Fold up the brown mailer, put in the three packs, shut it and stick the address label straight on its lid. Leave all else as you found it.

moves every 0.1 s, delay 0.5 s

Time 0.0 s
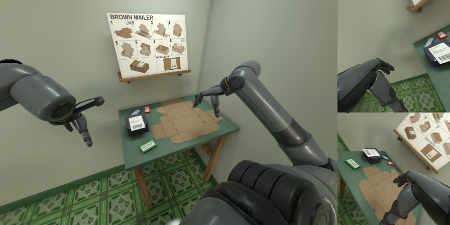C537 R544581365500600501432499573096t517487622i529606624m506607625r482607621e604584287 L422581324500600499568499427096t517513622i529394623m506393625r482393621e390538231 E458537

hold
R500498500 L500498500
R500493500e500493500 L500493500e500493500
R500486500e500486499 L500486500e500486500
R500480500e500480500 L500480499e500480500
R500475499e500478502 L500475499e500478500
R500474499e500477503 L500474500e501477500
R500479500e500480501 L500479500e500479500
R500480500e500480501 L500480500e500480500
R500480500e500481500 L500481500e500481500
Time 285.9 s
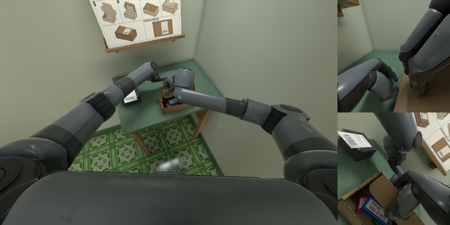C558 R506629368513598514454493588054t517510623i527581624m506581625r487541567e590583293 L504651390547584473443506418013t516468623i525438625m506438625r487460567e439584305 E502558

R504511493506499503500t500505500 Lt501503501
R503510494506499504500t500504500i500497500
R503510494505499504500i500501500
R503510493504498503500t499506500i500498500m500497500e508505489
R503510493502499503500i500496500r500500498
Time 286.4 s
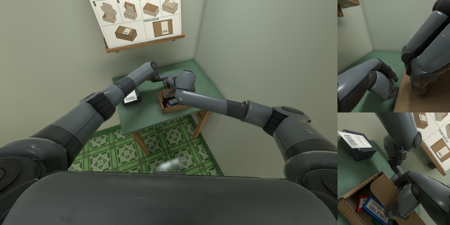C558 R507630367510598519453488588053t517513624i527583625m506581625r487541567e592586290 L504651390547584473443506418013t517468623i525438625m506438625r487460567e440584305 E502558

R503509493m500495499r500500497
R503509492498500502500r500500497 Lt501503500
R503508492496500502500t500505499r500500497 Lt501502500
R504508492494500501500 Lt500499500
R504507493492500499500 Lt499498500
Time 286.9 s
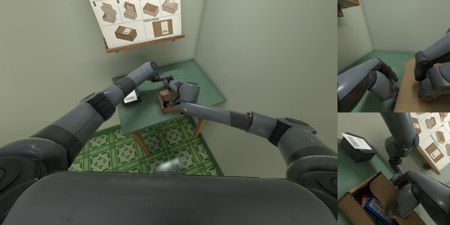C558 R508633365502596529453475585054t518514624i527586625m506582625r487541567e596589283 L504650390547584473443506418014t517468624i525438625m506438625r487460567e439584305 E502558

R503507494489501497500
R502506496485501495500i500496500m500494500
R502506497482501494500
R502508497481501493500t500508500
R502510497481501493500t500511499i499493500m500491499
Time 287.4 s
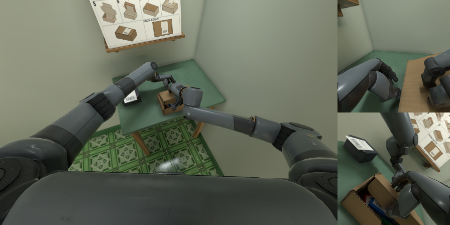C558 R509636361499597525454477586054t517514624i527586625m506584624r487541562e598589281 L504651390547584473443506418016t518470624i525438625m506438625r487460567e439584305 E502558

R502514496483501493500t500514499i499491500m500489499
R502517495487500494500t500517498
R502517495490500495500t500519498i499488500m500488499
Rt499495500i500496500m500502501r500500503
R502506498r500500505
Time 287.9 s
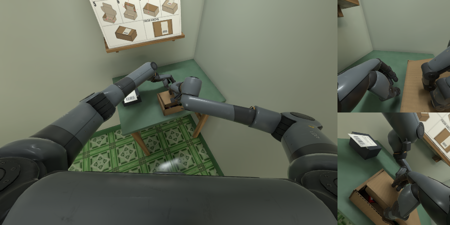C558 R510635360506600503455500589063t518508624i527589625m506587624r487541562e595583290 L504650390547584473443506418015t517469624i525438625m506438625r487460567e439584306 E502558

Ri500498501e500497502
Ri500497500r500500502
Ri500496500
R502506498t500502500i500497500m500499500 Lm500499500
R505496499498498499500t500505500i499493500m500493500 L499484501500499500500t500506500i501494500m500494500
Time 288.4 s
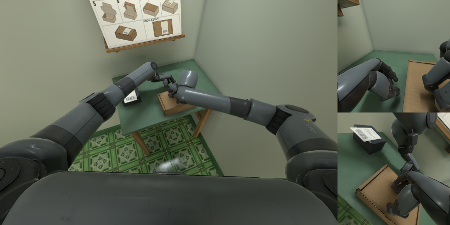C558 R510638359511599490456514589045t517519623i527583624m506579624r487540564e592582292 L504651390547584473443506418015t517469624i525438625m506438625r487460567e440584305 E502558

R510482502498496500500t500510500i499488500m500490500 L498462502501497500500t500508500i501492500m500492500e467492499
R512476509500491501500t500504500i499489500m500495500 L495455498502495501500e457488496
R512484514501486502500t500503500i500496500m500496500 L490462491502493502500
R513492517501483503500t500502500i500498500 L483476484504489504500
R514493519501482504500t500503500 L478487480507487505500
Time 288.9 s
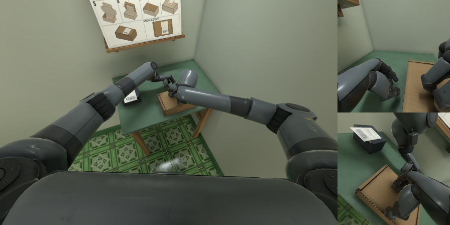C558 R511638358511599489456515588051t516514623i527583624m506580625r487540567e593580292 L504650390547584473443505418015t517469624i525437625m506437625r487460567e437584305 E502558

R514493519501482504500t501505499i500497500m500497499 L476494475508486506500
R513493519501482503500t500499500i500501500m500499500 L475496473508485506500
R513493518501482503500t500504500i500499500m500498500 L475497473508485506500
R513493518501482504500t501514497i500494499m500494498r500500497 L474497474509485507500
R514494519501482504500t500500501i500500501m500501500r500499500 L474497476509485507500
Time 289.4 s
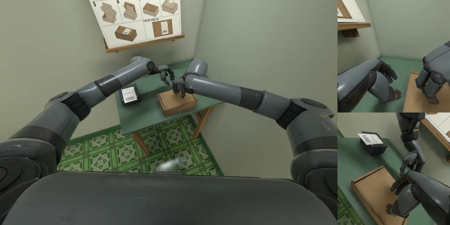C558 R517630365510599492436513576033t516521623i526571624m506571625r487540567e598573293 L498632387546588485455508411030t517477624i526430625m506430625r487460567e412580298 E502558

R514495519501482503500t500495501i500502501r500500501 L474498476509485507500
R514494519502482503500 L473498476508484507500
R513493518502482503500 L473498476508484508500
R509495513501487502500t500499500 L473498476509485508500
R504498505500494501500 L473499476509484508500
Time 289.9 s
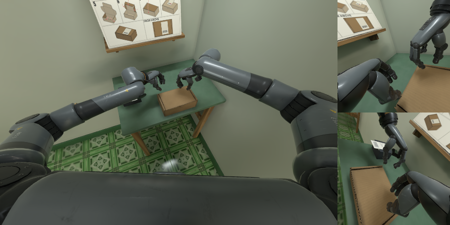C558 R524626375505600496414506550018t517531622i525567624m506566623r487540565e596569296 L484629373535593511479519404030t517477624i526430625m506430625r487460567e398589279 E502558

L473499476508484508500
L474498475508484508500
L474499476509484508500e498506477
L474500477509484508500
L475503480509485508500
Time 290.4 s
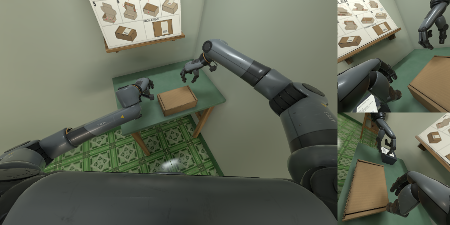C558 R530624384500600499403501524030t517523624i526570625m506570624r487540567e589568301 L470627360516593534503534406030t517477624i526430625m506430625r487460567e394596261 E502558

L478508484509487507500
L482515490511490507500
L486520496513492507500
L490526502514495507500e507506500
L493530507515498507500
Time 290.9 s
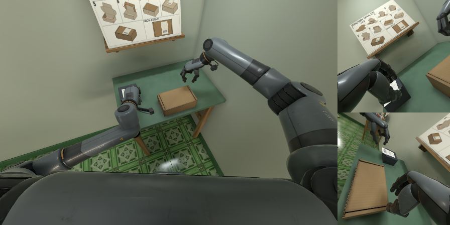C558 R530623384500600499403501523030t517523624i526570625m506570624r487540567e589568301 L456625348492586550523551417030t517477624i526430625m506430625r487460567e393599248 E502558

L495529511514500506500
L495525514512500505500
R500500500 L493515518508500503500
L492506520
L492501520
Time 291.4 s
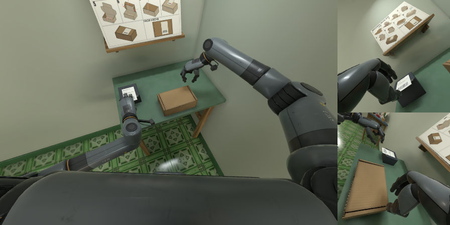C558 R530623384500600499403501523030t517523624i526570625m506570624r487540567e589568301 L447635345474570566526571435030t517477624i526430625m506430625r487460567e396603246 E502558

L493500518
L495500512
hold
hold
hold
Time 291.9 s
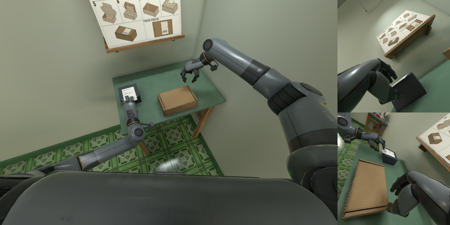C558 R530624384500600499403501523030t517523624i526570625m506570624r487540567e589568301 L444643355470557576521582447030t517477624i526430625m506430625r487460567e400605251 E502558

hold
hold
Lt500494500i500504500m500504500
Lt500493500i500505500m500505500
Lt500493500i500505500m500505500
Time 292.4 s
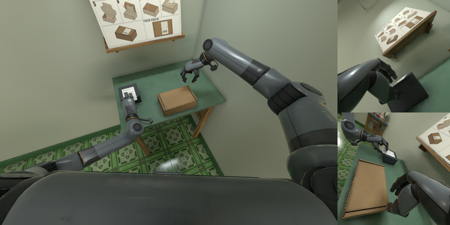C558 R530624384500600499403501523030t517523624i526570625m506570624r487540567e589568301 L442643359470557576521582447030t517477624i526430625m506430625r487460567e400605253 E502558

Lt500494500i500505500m500505500
Lt500495500i500505500m500505500
Lt500494500i500505500m500506500
Lt500494500i500505500m500506500
Lt500494500i499505500m500506500
L500500500t500494499i499506500m500501499
Lt500497499i500502500m500503499
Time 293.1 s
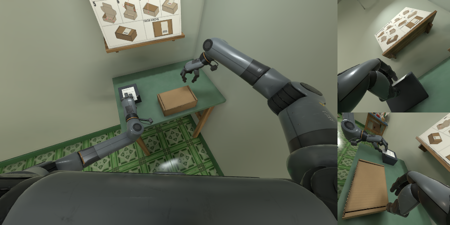C558 R530624384500600499403501523030t517523624i526570625m506570624r487540567e589568301 L442643359470557576521582447015t517468624i525436625m506437625r487460567e400605253 E502558

Lt501493497i500503498m500506497r500500499
Lt501489496i500506497m500508497r500500497
Lt502487495i499507497m500509496
Lt501490496i499508497r500500497
Lt501492497r500500497
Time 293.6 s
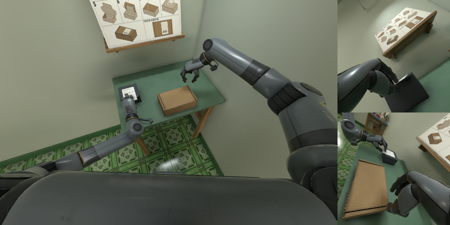C558 R530623384500600499403501523030t517523624i526570625m506570624r487540567e589568301 L442643359470557576521582447003t517461624i524442626m506441625r487460567e400605253 E502558

Lm500509496r500500497
Lr500500497
L501502497r500500497
L504501488
L508498478r500499498
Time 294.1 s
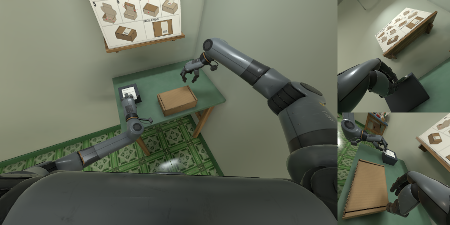C558 R530624384500600499403501523030t517523624i526570625m506570624r487540567e589568301 L442643359470557577521582447000t517457622i524443624m506442625r487460563e400605253 E502558

L512494471500500500500t502490496i500506498m500507497r500499498e495499488
L512491470
L511488471501500501500i500504499r500499499
L512486472502500501500
L516484475503500501500m500504499r500499499
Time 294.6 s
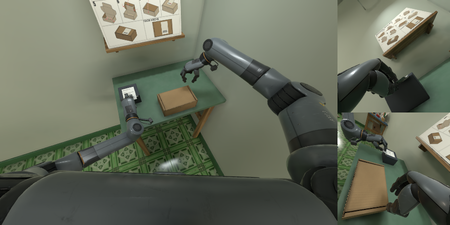C558 R530624384501600499403501523030t517523624i526570625m506570624r487540567e589568300 L443642356470557576521582447000t516458622i524444624m506442625r487460559e400605250 E502558

L522482481503499501500
L529481489502499501500
L535481498502499501500
L541480507502498501500e531518518
L546480512e538518524
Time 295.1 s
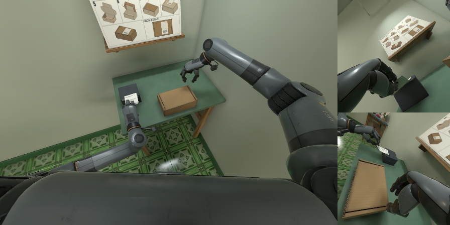C558 R530623384500600499403501523030t517523624i526570625m506570624r487540567e589568301 L450636341469555578520584449000t517457622i524444624m506445624r487458557e398605243 E502558

L548481514501499500500e541516525
L547483514501499500500
L545486515501498500500
L544490516
L542495517500499500500
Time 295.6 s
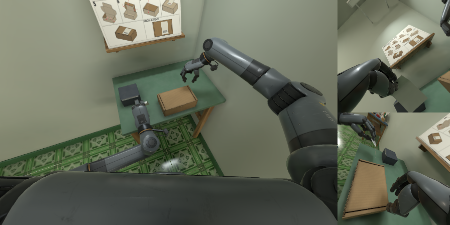C558 R530623384501600499403501523030t517523624i526570625m506570624r487540567e589568301 L468625339466551579520586453000t517457622i524444624m506445624r486458556e413614250 E502558

L541499518500499500500
L541502518
L539503518500500500500
L535505516e536489517
L530508513499500500500e529487519
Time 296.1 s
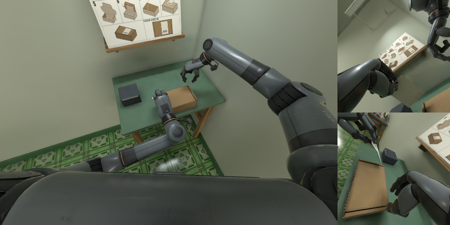C558 R530623384501600499403501523030t517523624i526570625m506570624r487540567e589568301 L493618348464550579521587455000t517457622i524444624m506445624r486458556e437618262 E502558

L523512509e522488517
L517514507500500499500e517489514
L513516504e513490511
L509514503e510493508
L504508501e504497504
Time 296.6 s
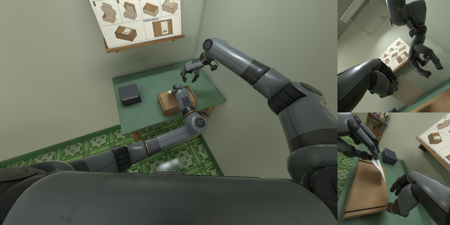C558 R530623384500600499403501523030t517523624i526570625m506570624r487540567e589568301 L513620357462549578521587456000t517457622i524444624m506445624r486458556e458613272 E502558

hold
hold
R499499499 L498499500499499500500
R498498499501499500500 L498498500499497500500e502497503
R497498499 L498499499499497500500e503496505
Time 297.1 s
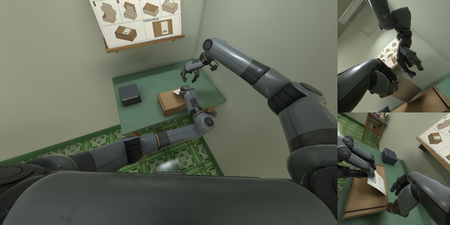C558 R530623384500600499403501523030t517523624i526570625m506570624r487540567e589568301 L521627360461549578522587456000t517457622i524444624m506445624r486458556e464609277 E502558

R496499499500499500500 L499501497500497500500e503496504
R494501498500498500500 L500507495e504497503
R492503497500497500500 L502513494e504497502
R490505495500496500500 L503515494i500506498m500503499e504497502
R488507493500495500500 L503514494e505497502
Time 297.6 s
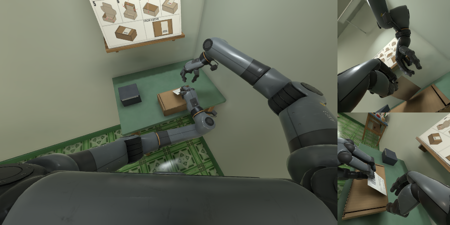C558 R529623384500600500403500522030t517523624i526570625m506570624r487540567e589568301 L520627360459550576524586455000t517457622i524444624m506445624r486458556e465608278 E502558

R485509492 L502513495e505498500
R484510493 L501512497e504499500
R483511493 L500511498e504499500
R485511493 L500509499e504498500
R490506495 L501505499
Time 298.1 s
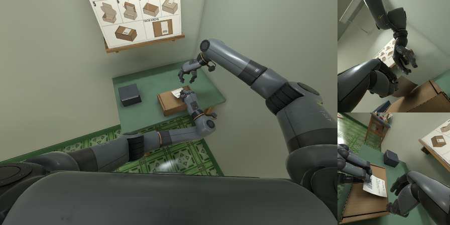C558 R526624382501600500401500517030t517523624i526570625m506570624r487540567e587569301 L521632358458550576524587456000t517457622i524444624m506445624r486458556e467606280 E502558

hold
R500500500
hold
R499501500
R494507497 L499500501
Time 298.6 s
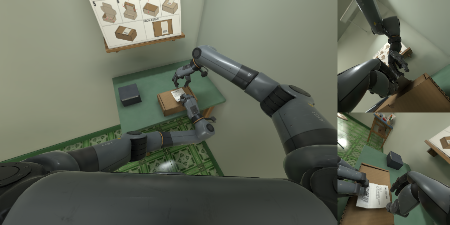C558 R517630378501600500401501515030t517523624i526570625m506570624r487540567e585572301 L521638356458550576524587456000t517457622i524444624m506445625r486458556e469605279 E502558

R490514494 L498500501500501500500
R490518494 Le495498506
R493517496
R497511498 L500500501
R500504499
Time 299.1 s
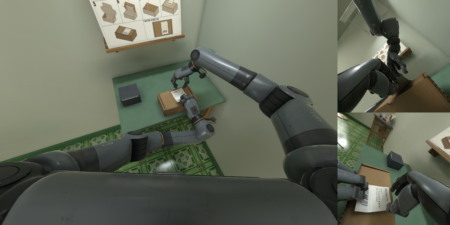C558 R516631378500600500401500516030t517523624i526570625m506570624r487540567e585572301 L521638356458550576524587456000t517457622i524444624m506445625r486458556e469605280 E502558

hold
hold
hold
R500502500
R500504500
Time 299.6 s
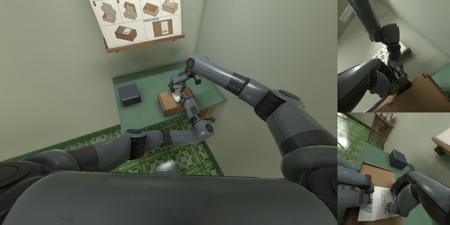C558 R513638376501600500401501515030t517524624i526570625m506570624r487540567e583575301 L521638357459550576524587456000t517457622i524445624m506445625r486458556e468605281 E502558

R500505500
R500506499
Ri500500499
hold
Ri500501500
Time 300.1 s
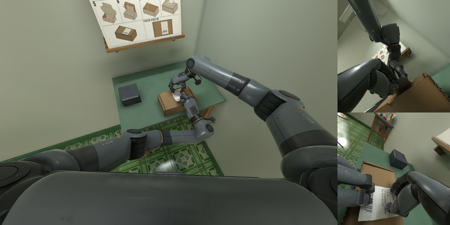C558 R513638376500600500401500515030t517523624i526570625m506570624r487540567e583576301 L521638357459550576524587456000t517457622i524445624m506444625r486458556e468605281 E502558

hold
Rm500501501
Rt499501500
hold
R502508495
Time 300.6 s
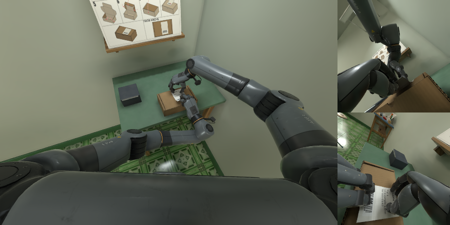C558 R513639376500600501401500516030t517523624i526570624m506570624r487540567e583576301 L521638357459550576524587456000t517457622i524445624m506444625r486458556e468605281 E502558

R504510491t500501500
R505512487499500500500
R506512486m500501502 Li500504498m500505497
Rt504498501
R503512494
Rt504496501
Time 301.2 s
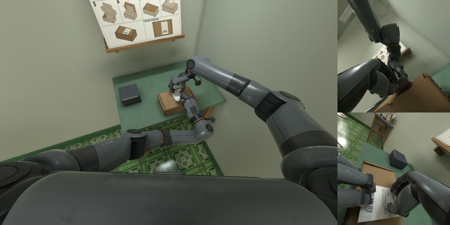C558 R513639375500600501401500516028t515525623i526570624m506570624r487540567e584576300 L521638357459550576524587456000t517457622i524445624m506444625r486458556e468605281 E502558

Rt505496501m500502501
Rt505495501 Lt502492498i500503499m500505498
R502514497t505495501m500503501 Lt500497499i500501499m500502499
R502515497i500501501 Lt500501500i500499500m500499500
Rt505495502m500503502 Lt500501500i500499500m500499500
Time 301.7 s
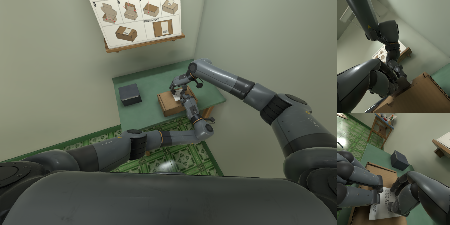C558 R514639372499600502401499516027t514526623i526570624m506569624r487540567e588577298 L521638357459550576524587456000t516457622i524445624m506443625r486458556e468605281 E502558

Rt505494502 Lt500502500i500498501m500498500
Rm500504502 Lt500502500i500497500m500497500
Ri500502500 Lt500507500i501494500m500494500r500501502
Rt505493501m500504501 Lt501511500i501493500m500494499r500501505
Lt501513501m500496500r500500506
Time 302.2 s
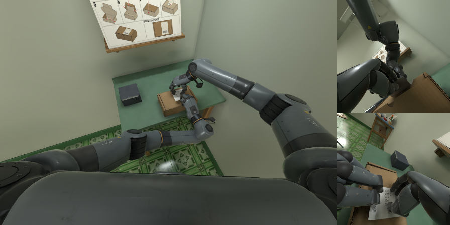C558 R514639373499600502401499515028t516525623i526570625m506569624r487540567e587577299 L521638357459550576524587456000t516459623i524444624m506442625r486458556e468605282 E502558

Rt505492501 Lt502511501i500497501m500498500r500501506
Rm500504502 Lt502508501r500501505
Rt502494501m500505502 Lr500501504
Rt501495501
Rt500495501
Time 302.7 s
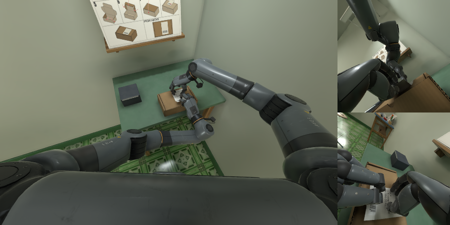C558 R514639373499600502401499516029t519524624i526570625m506569624r487540567e587577299 L521638357459550576524587456019t516471623i525436624m506435625r487458562e468605282 E502558

Lt502503501
Rt499495501 Lt502502501
L501498501
Rt498495500m500505502 L501493499t502501501e495497507
Rt498496500i500502501m500505502 L502489498e493495510
R503515497 L503487495500501500500t500497499e493495510
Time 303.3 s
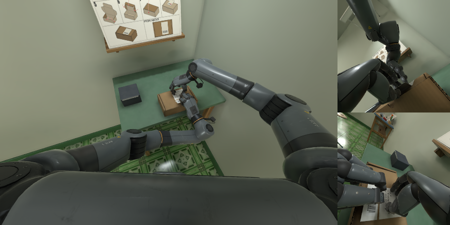C558 R514639373499600502401499516030t519523624i526570625m506569624r487540567e587577299 L521638357459550576524587456022t516474623i525435625m506435625r487460566e468605282 E502558

Rt497497500i500503501m500506502 L503485493t499494499e492495510
L503483491t499491498e492496508
Rt496499500m500507502 L502480490t498487498
R503514501t495500500i500504500 L502479489t498483497
R503514501t495501500i500502500m500503501 L504483491t498478496e496501500
R503514501t496510498i500496499m500495499r500500498 Lt497475495
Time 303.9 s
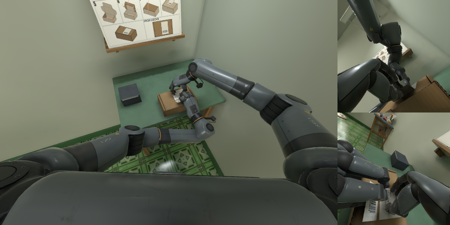C558 R514639372499600501401499516031t519521624i525569625m506569624r487540567e588577298 L520634356459550576523587456030t519481625i525435625m506435625r487460566e464603286 E502558

R503514500t497520496i499490498m500489497r500500497 L505492494t497472493
R503513500t499530491i499485496m500484494r500500497 Lt498481496
Rt501522492m500489496r500500497 Lt500503501
R504512500t498485504i501506502m500508503r500500503 L499501501t500509503
R504511500i501514504 L493497496499500500500e489505497
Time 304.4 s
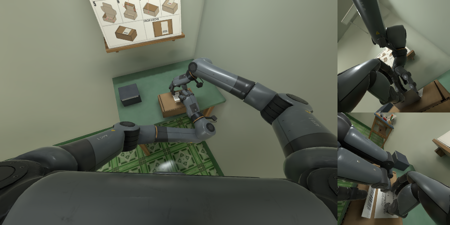C558 R514638371500600500401500516035t522520624i526571625m506573625r487540567e587576299 L519628354458549576523587456035t519486626i525435625m506435625r487460566e461603287 E502558

R504512500i501517505m500511504r500500503 L484492490498500500500e479510494
R502515500t498484503i501517503m500509503 L475491488497501499500e469514490
Rt498484503i501517503m500509503 L469492489495502498500e462516484
Rt498484503i502517503m500509503 L463494491492504497500e454518475
R500516500t498484503i501516503 L457495492490506496500e449518465
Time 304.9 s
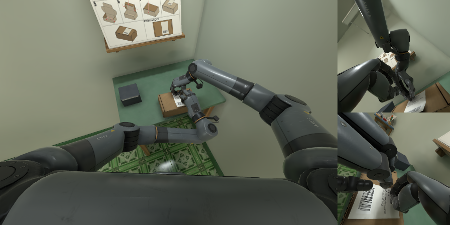C558 R514640372499600501401499516005t518539620i525559621m506561621r487540565e587577298 L520626352459550576523587456018t516469623i525435625m506435625r487460566e459604287 E502558

Rt498485502i501515502m500508503 L454496491490507495500e449517457
Rt498485502i501514502 L454496491490507496500e451509458
R504516499t497486501 L455496492490507496500
L459496493490506496500
Ri501509501 L475498496494504498500
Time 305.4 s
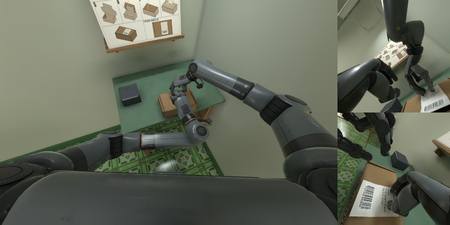C558 R514639372499600501401498516025t518527623i526569624m506569624r487540567e587577299 L502621344467561572524579444019t516471623i525435625m506435625r487460566e437612276 E502558

Rt499495500i501508501m500503502
Rt499497501i501507501
R502516500t499499501i501506501
Rt500501500i500505500
Rt500501500i500504500m500502501 L499502503
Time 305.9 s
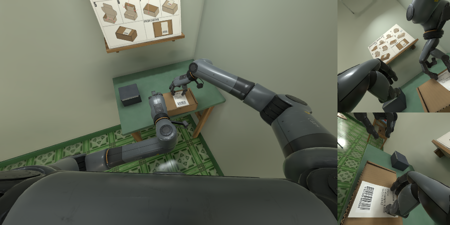C558 R514639372498600501401498516039t516517624i526574625m506572625r487540567e588577299 L482618338480575563522567429019t516471623i525435625m506435625r487460566e413612260 E502558

R503515496t500503499i500503500
R506513490t500505499i500502500m500501501
R507511484t500505499i500501500
R508510481t501504500i500498500m500499501
R507509484t501503500i500496500
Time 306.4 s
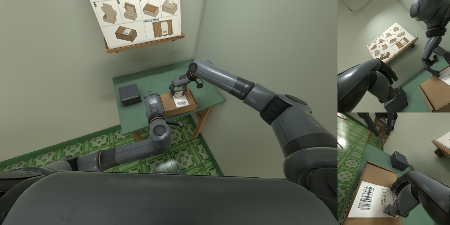C558 R514639372499600502401499516040t516517625i526575626m506572625r487540567e587577299 L482618338480575563522567429019t516471623i525435625m506435625r487460566e413612260 E502558

Rt501503500i500495499m500499501
Rt501502500i500495499m500499501
R502508498i500495499m500499501
Ri500498500
Rt501501500m500498501
